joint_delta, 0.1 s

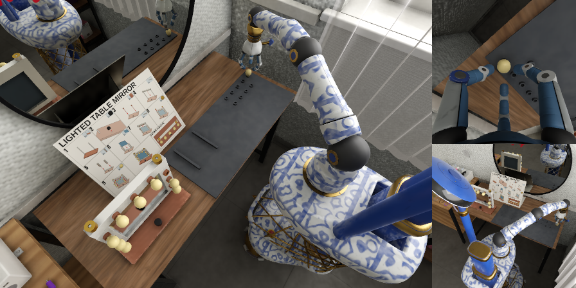R joints 35 65 6 42 -5 73 -144, 598 -345 79, 0 0 -100, -39 92 0, 39, tips 0 -28 147, 24 14 147, -24 14 147. Torso joints 470. Base. Camera 171 507 905, 30 -41 -86, -80 -60 0

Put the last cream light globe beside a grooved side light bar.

R500501500496500502499501t500500500i500501500m500500500 B500500500
